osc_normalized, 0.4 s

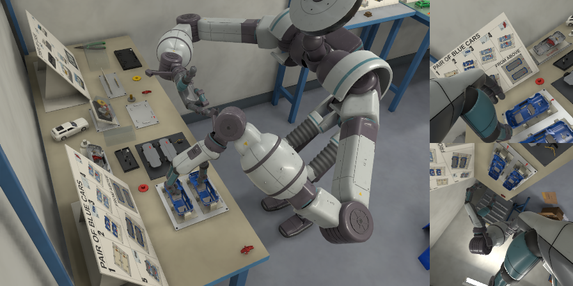R 635 50 321, -8 78 63, -11 62 -78, 85, tips 21 -14 152, 21 129 153, 9 54 93. L 757 242 143, 0 0 -100, -100 -1 0, 60, tips 21 -17 153, 34 -98 155, 10 -98 154. Base. Camera 1028 878 998, -35 -62 -70, -90 44 5

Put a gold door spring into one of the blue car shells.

[0.382, 0.086, -0.184, 0.191, 0.892, -0.164, -0.43, 0.000, 0.000, 0.000, 0.000, 0.000, 0.000, 0.000, 0.000, 0.000, 0.000, 0.000, 0.000, 0.000, 0.000, 0.000, -0.02, 0.000, 0.000, 0.000, 0.000, 0.000, 0.000, 0.000, 0.000, 0.000, 0.000, 0.000, 0.000]
